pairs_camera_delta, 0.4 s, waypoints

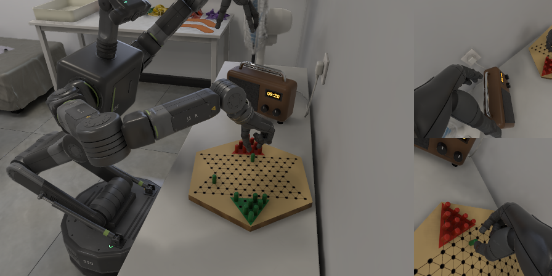R 139 24 934, 0 82 57, 91 -25 35, 8, tips 15 31 124, 15 64 126, 6 43 72, -10 40 66, -21 38 58. L 92 -360 1032, 0 82 57, -96 -17 24, 96, tips 15 12 123, 21 -106 124, 4 -106 125, -13 -107 122, -28 -104 102. Base. Camera 625, 0 -82 -57

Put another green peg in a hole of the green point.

R: position x=-2 y=+6 z=-2 rotation rx=+0.0 ry=-0.1 rz=+0.1 grip=+1 thumb thumb_x=+0 thumb_y=-1 thumb_z=+0 index index_x=+0 index_y=-1 index_z=+0 middle middle_x=+0 middle_y=+0 middle_z=+1 ring ring_x=+0 ring_y=+0 ring_z=+0 little little_x=+0 little_y=+0 little_z=+1 | L: position x=+0 y=+0 z=+1 rotation rx=+0.0 ry=+0.0 rz=-0.1 | base forward=-1 left=+0 turn_left=+0.0
